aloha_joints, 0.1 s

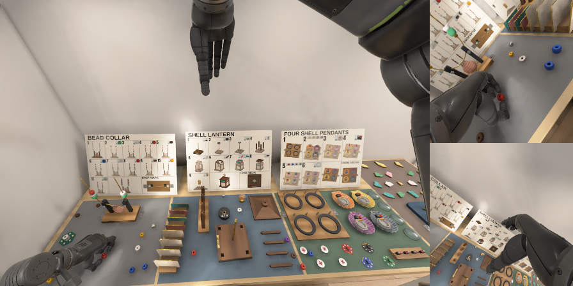R joints 128 14 -78 83 -91 102 -112, 436 -1 579, 0 0 -100, 100 0 0, 96, tips 15 -12 123, 21 106 124, 4 106 125, -13 107 122, -28 104 102. L joints -20 26 23 110 53 -66 -36, 313 386 -4, 0 0 -100, -92 38 0, 13, tips 17 -28 107, 17 -66 108, 6 -44 74, -10 -40 66, -22 -39 60. Torso joints 349. Base. Head -3 36. Camera 82 -3 675, 80 -4 -60, -5 -100 0
[-0.358, 0.460, 0.395, 1.913, 0.920, -1.148, -0.630, 0.13, 0.017, -0.028, 0.107, 0.017, -0.066, 0.108, 0.006, -0.044, 0.074, -0.010, -0.040, 0.066, -0.022, -0.039, 0.060, 2.234, 0.249, -1.370, 1.442, -1.587, 1.775, -1.951, 1.00, 0.015, -0.012, 0.123, 0.021, 0.106, 0.124, 0.004, 0.106, 0.125, -0.013, 0.107, 0.122, -0.028, 0.104, 0.102, 0.349, 0.000, 0.000, 0.000, -0.052, 0.636]

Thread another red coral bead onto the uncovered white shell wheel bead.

[-0.357, 0.459, 0.393, 1.908, 0.919, -1.147, -0.632, 0.09, 0.018, -0.033, 0.107, 0.018, -0.061, 0.108, 0.006, -0.044, 0.074, -0.010, -0.040, 0.066, -0.021, -0.039, 0.060, 2.234, 0.248, -1.370, 1.441, -1.587, 1.775, -1.951, 1.00, 0.015, -0.012, 0.123, 0.021, 0.106, 0.124, 0.004, 0.106, 0.125, -0.013, 0.107, 0.122, -0.028, 0.104, 0.102, 0.349, 0.000, 0.000, 0.000, -0.052, 0.636]
